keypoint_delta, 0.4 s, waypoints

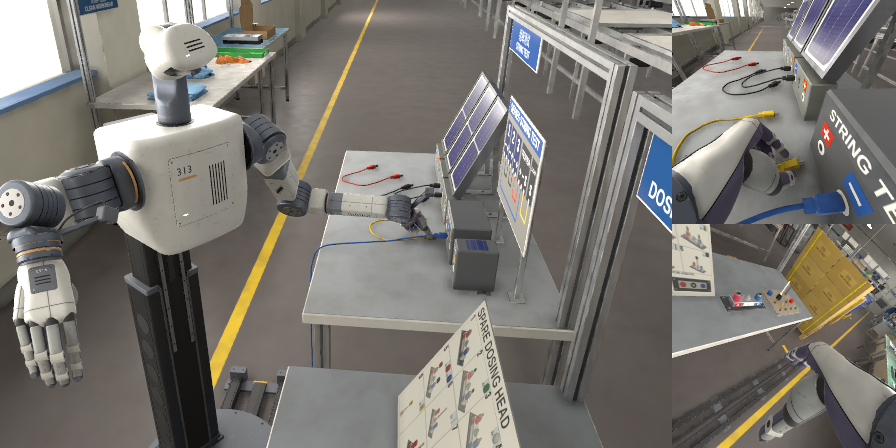R -393 538 645, 0 100 0, 41 0 -91, 96, tips 15 -12 123, 21 106 124, 4 106 125, -13 107 122, -28 104 102. L 308 841 1593, 61 79 6, 10 0 -99, 9, tips 15 -29 125, 15 -63 126, 7 -43 74, -10 -41 66, -21 -39 59. Base. Camera 863, 0 45 89, 100 0 0

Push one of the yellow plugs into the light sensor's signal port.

R501500500498500500498501500 L500504500499500509501500491t500491498i501511498m500500500r500500500l500500500 B500500499
